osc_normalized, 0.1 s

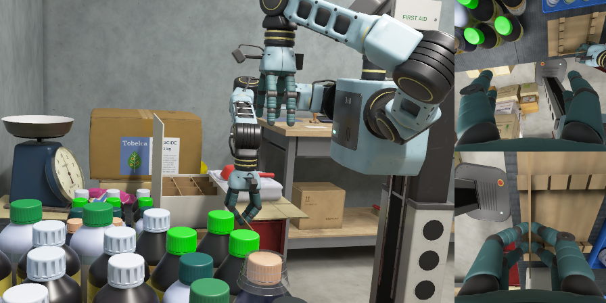R 383 28 834, 0 0 -100, 99 14 0, 0, tips 19 -7 130, 19 6 130, -19 6 130, -19 -7 130. L 372 290 1136, 0 0 -100, 0 -100 0, 112, tips 19 66 131, 19 -66 131, -19 -66 131, -19 66 131. Base. Camera 565 1209 1226, -11 -98 -18, -99 10 6

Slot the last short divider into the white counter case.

[0.000, -0.004, 0.073, -0.001, 0.001, 0.021, 1.00, 0.000, 0.000, 0.000, 0.000, 0.000, 0.000, 0.000, 0.000, 0.000, 0.000, 0.000, 0.000, 0.000, 0.000, 0.000, 0.000, 0.000, 0.000, -1.00, 0.000, 0.000, 0.000, 0.000, 0.000, 0.000, 0.000, 0.000, 0.000, 0.000, 0.000, 0.000, 0.000, 0.000, 0.000]
